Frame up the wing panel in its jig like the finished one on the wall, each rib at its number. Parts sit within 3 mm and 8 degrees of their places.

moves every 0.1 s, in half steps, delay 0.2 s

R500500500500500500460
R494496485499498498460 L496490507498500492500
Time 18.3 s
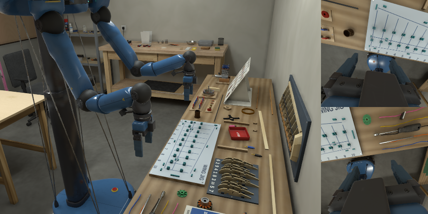C523 R482645467500600500470500405094e420611512 L539646605500600500470500405094e465607627

R485490463497492497460 L489476520494500481500
R474482439496488493460 L481460533488500468500
R465476417495486491460 L473444543485500456500
R459474406493484492467 L471436548485500450500
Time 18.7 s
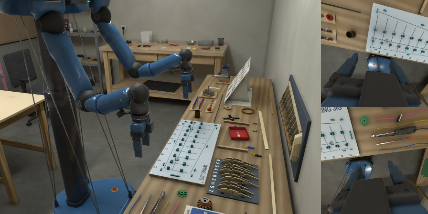C523 R480644462502600499474499403069e420610510 L538642608510599497470500405094e461610629

R459474404491482492500 L469432551485500448500
R461476403491482492500 L470430553483500449500
R463476403491482492500 L470428553483500449500
R463476405491482492500 L470428553485500448500
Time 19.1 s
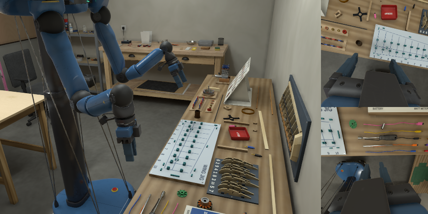C523 R471639441509599495486496401029e417608502 L531628619546588485470500405094e441619637

R463474405491482492500 L470426553484500446500
R461474405489482493500 L467426551483500449500
R462474407489484493500 L467428550483500451500
R468480422492488494500 L475440543487498458500
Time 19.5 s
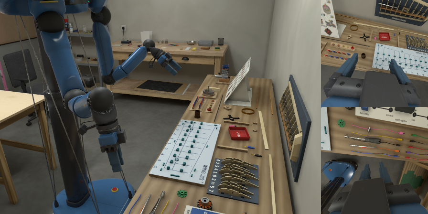C523 R463633419516598491500490400029e414602490 L524612631576561476470500405094e418623642

R477486444494490495500 L482458532491498469500
R490492467495494497500 L491478517495500483500
L498492507
L503498503
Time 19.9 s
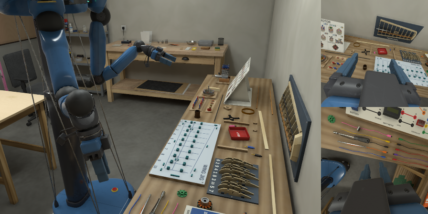C523 R457629404522597487509485402029e411596481 L519600639589536472470500405094e402622638

R501498502500500500500
hold
R498500501 B503504506
B509514520
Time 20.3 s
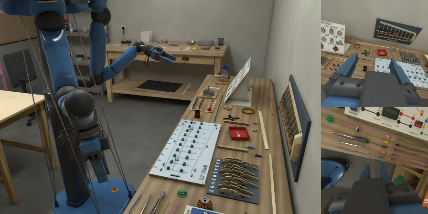C523 R457629403522597487509484402029e411595480 L519600639590535472470500405094e401622638

B516528537
L511508511498500501500 B522538551
B526544558
B525543557
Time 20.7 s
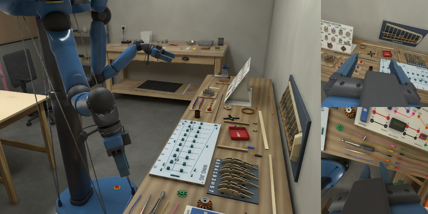C523 R478630414524597489517485403029e423595486 L520598654592534479478501403094e404622644

B521536548
B514524534
B506511516
B503504508
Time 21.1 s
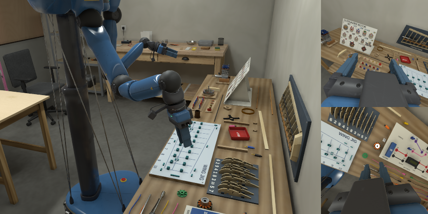C523 R525629451523597491533484407029e457595511 L527601695594535494494499400094e411622662

B508507515
L502498494 B518515529
B525524540
B530530547
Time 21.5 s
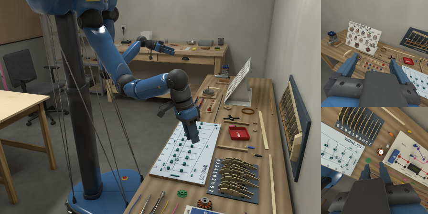C523 R531630456526597494537485408029e465595518 L522598700594533499499501400094e412622666

B531532550
B529529547
B524524540
B518518531
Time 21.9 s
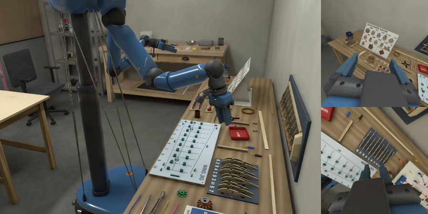C523 R570629494525597497550484415029e491595539 L526601734593535512513499401094e418622679

B510510519
B504503508
B505502508
B512506516
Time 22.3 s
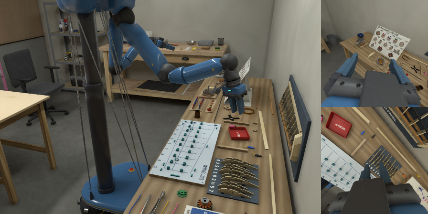C523 R586629513525597499557484419029e508595557 L522600749592534520521500402094e421622689

B520511526
B526515535
B530518541
B532519543
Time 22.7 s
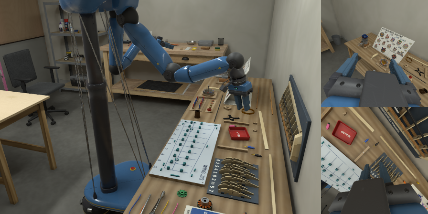C523 R597629526526597501561485422029e515595564 L520599757591534526527500404094e422622692

B532518542
B529516539
B524513533
B518510526
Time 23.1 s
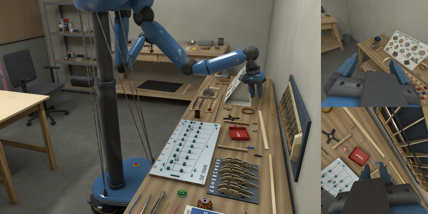C523 R625629564525597504571484431029e537595588 L517600783586534537539500408094e428622703

B511506517
B505503508
B504501506
B510502512
